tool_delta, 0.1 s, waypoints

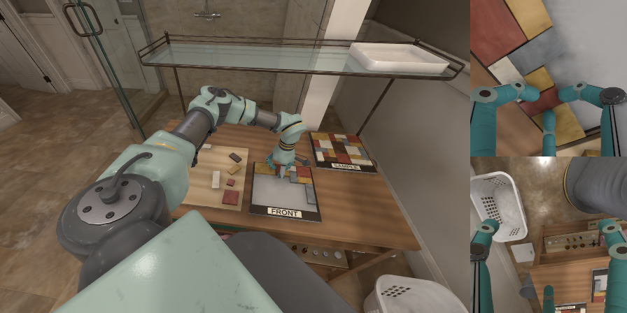R 430 386 -43, 0 100 0, -68 0 73, 142, tips 0 -82 147, 71 41 147, -71 41 147. L 189 598 488, -1 100 0, -13 0 -99, 31, tips 0 23 132, 21 -10 132, -21 -11 133. Base. Head 47 46. Camera 621, 0 72 70, 100 0 0

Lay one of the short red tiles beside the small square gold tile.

R500500500 L500500500500501501485t500498499i497500500m504501499 B500500500 E499500
